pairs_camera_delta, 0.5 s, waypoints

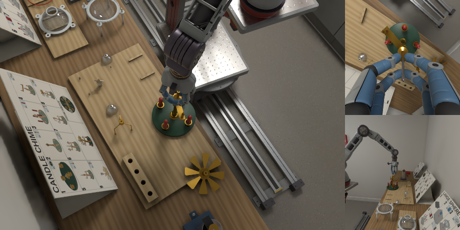R 10 -58 1045, -7 40 92, 91 40 -10, 4, tips 18 -9 146, 18 11 146, -18 6 145, -18 -5 145. Base. Camera 1143, 7 -39 -92

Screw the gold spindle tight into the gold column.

position x=-10 y=-14 z=+4 rotation rx=-4.7 ry=+25.0 rz=+57.9 grip=-4 thumb thumb_x=+0 thumb_y=+17 thumb_z=-8 index index_x=+0 index_y=-22 index_z=-11 middle middle_x=+0 middle_y=-20 middle_z=-10 ring ring_x=+0 ring_y=+20 ring_z=-10 | base forward=+0 left=+0 turn_left=+0.0
